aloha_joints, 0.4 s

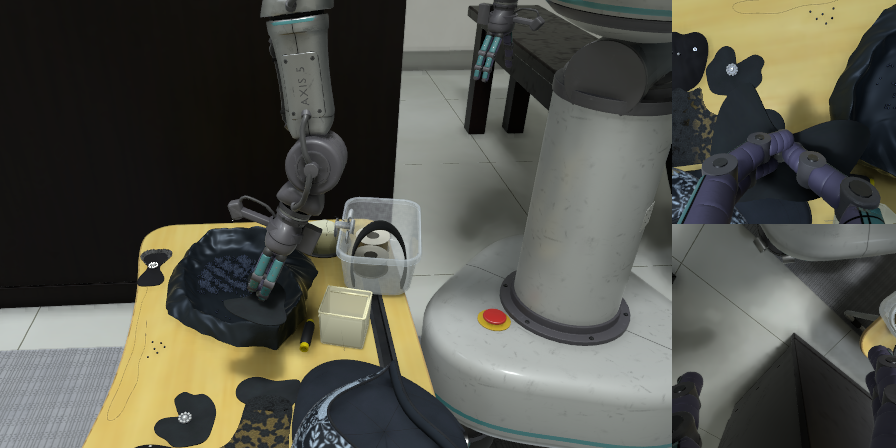R joints 132 -4 5 132 -82 -1 -2, 240 -160 541, 0 0 -100, 0 100 0, 83, tips 0 -50 96, 8 49 97, -8 49 97. L joints 93 31 -11 102 2 32 92, 237 396 403, 23 34 -91, 57 -81 -16, 0, tips 0 5 95, 8 -1 96, -8 -7 97. Torso joints 6. Camera -200 780 838, 55 -66 -52, -76 -65 1
[1.629, 0.534, -0.199, 1.786, 0.029, 0.551, 1.613, 0.00, 0.000, 0.005, 0.095, 0.008, -0.001, 0.096, -0.008, -0.007, 0.097, 2.311, -0.067, 0.083, 2.307, -1.436, -0.015, -0.029, 1.00, 0.000, -0.050, 0.096, 0.008, 0.049, 0.097, -0.008, 0.049, 0.097, 0.006]

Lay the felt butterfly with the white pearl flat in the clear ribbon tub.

[1.709, 0.219, -0.110, 2.018, 0.325, 0.643, 1.596, 0.00, 0.000, 0.001, 0.094, 0.008, 0.001, 0.095, -0.008, -0.003, 0.095, 2.312, -0.065, 0.084, 2.308, -1.437, -0.018, -0.030, 1.00, 0.000, -0.050, 0.096, 0.008, 0.049, 0.097, -0.008, 0.049, 0.097, 0.006]
